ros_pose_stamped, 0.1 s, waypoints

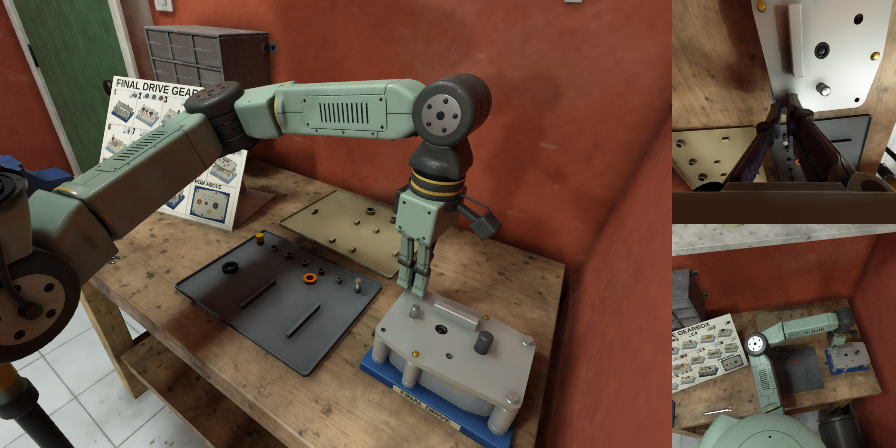R 701 -92 96, 0 0 -100, -94 -35 0, 6. Base. Camera 410 -372 432, 40 74 -54, 89 -46 4
pose: {position: {x: 0.7011, y: -0.0924, z: 0.0960}, orientation: {x: -0.823, y: 0.569, z: 0.000, w: 0.000}}
gripper: {position: 0.0063}
base: {forward: 0.0000, left: 0.0000, turn_left: 0.000}

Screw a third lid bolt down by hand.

pose: {position: {x: 0.6990, y: -0.0927, z: 0.0970}, orientation: {x: -0.564, y: 0.826, z: -0.001, w: 0.000}}
gripper: {position: 0.0004}
base: {forward: 0.0000, left: 0.0001, turn_left: -0.001}
